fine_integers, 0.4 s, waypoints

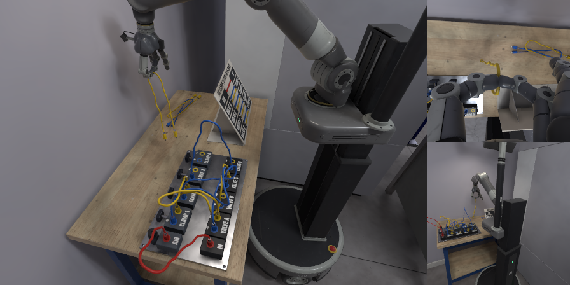R 748 -89 350, 12 -9 -99, -19 -98 7, 0, tips 0 -11 157, 30 95 176, 0 7 159, -30 94 176. Base. Camera 430 793 747, 6 -76 -65, -100 -6 -2
74847,-8933,34992,30413,-2886,1905,0,0,-1067,15715,3034,9463,17605,0,724,15938,-3034,9415,17625,0,0,0

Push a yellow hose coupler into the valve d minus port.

75349,-12435,31531,30349,-2893,2061,0,0,515,14711,3034,9472,17597,0,-1854,14136,-3034,9499,17614,-1,5,-3
